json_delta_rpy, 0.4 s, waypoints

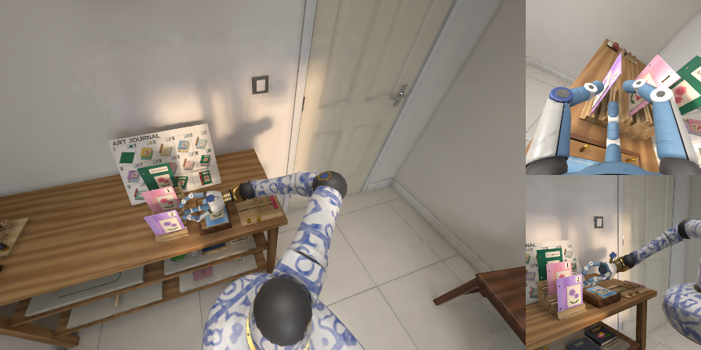R 547 18 954, 38 91 -14, 92 -38 2, 33, tips 0 -25 146, 21 12 147, -21 12 147. Base. Camera 2 98 1601, 55 -46 -70, -65 -76 0

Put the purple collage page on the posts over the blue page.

{"arm": {"position": {"x": 10.4, "y": 24.7, "z": -4.9}, "rotation": {"roll": 0.3, "pitch": 0.4, "yaw": 0.0}, "grip": 0.11, "thumb": {"thumb_x": 0.0, "thumb_y": 8.0, "thumb_z": -1.8}, "index": {"index_x": -10.6, "index_y": -6.1, "index_z": -3.0}, "middle": {"middle_x": 10.6, "middle_y": -6.1, "middle_z": -3.0}}, "base": {"forward": 0.0, "left": 0.1, "turn_left": 0.0}}
